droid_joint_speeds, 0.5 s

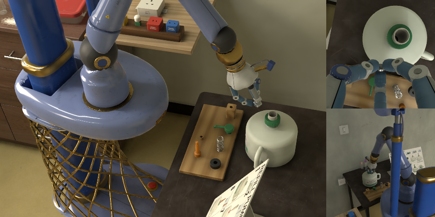R joints -48 22 -29 125 40 17 79, 478 179 180, 33 16 -93, -2 -99 -17, 7, tips 0 -11 146, 10 6 146, -11 6 146. Torso joints 502. Base. Camera 932 -885 1328, -42 56 -71, 85 53 -9

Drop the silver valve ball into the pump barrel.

[0.10, 0.58, -0.27, -1.11, -0.38, 1.32, 0.43, 1.00, 0.000, 0.000, 0.000, 0.000, 0.000, 0.000, 0.000, 0.000, 0.000, 0.000, 0.000, 0.000, 0.000]
